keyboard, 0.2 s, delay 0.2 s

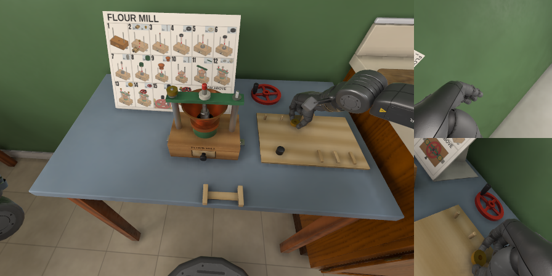R 286 467 434, 0 100 0, -27 0 96, 10, tips 15 28 124, 16 64 125, 6 43 66, -9 40 58, -21 39 53. L -424 170 203, 0 -100 0, 20 0 -98, 96, tips 15 11 123, 21 -104 125, 4 -105 125, -12 -105 122, -28 -103 103. Base. Head 4 45. Camera 1292, -1 79 62, 100 1 0

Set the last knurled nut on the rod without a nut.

R> a8 r20 s3 q1 x10 middle 0 1 -1 ring 0 2 -1 little 0 1 -1
